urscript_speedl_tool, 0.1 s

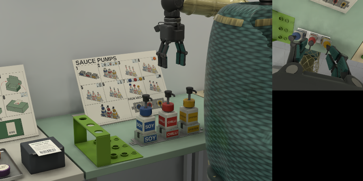R 134 368 1700, 0 100 1, 87 0 49, 70. Camera 660, 0 27 96, 100 1 0

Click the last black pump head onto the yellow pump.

halt
